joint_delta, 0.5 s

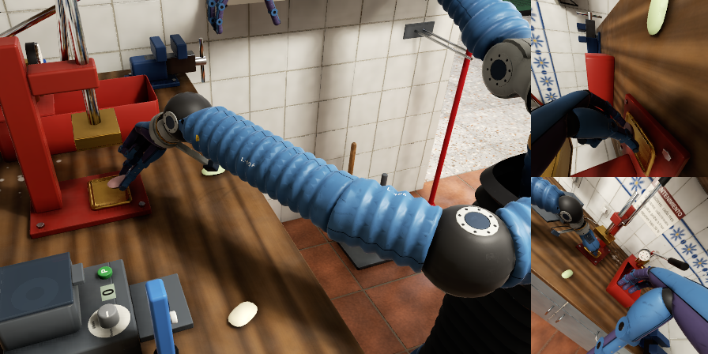R joints 12 115 16 113 -78 63 -149, 609 -513 273, 0 0 -100, 100 0 0, 116, tips 15 -27 139, 23 111 142, 6 111 142, -11 111 137. L joints 97 -2 -84 60 77 -42 -45, 935 -338 47, 66 -8 -75, 12 99 1, 17, tips 16 -17 144, 15 -63 143, 7 -36 72, -9 -34 62. Torso joints 227. Camera 969 517 602, -30 -77 -56, -93 36 1

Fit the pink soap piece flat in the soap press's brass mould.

R499500500500500499500500 L504497491487515510489485t498497500i500505498m500501499r500500501
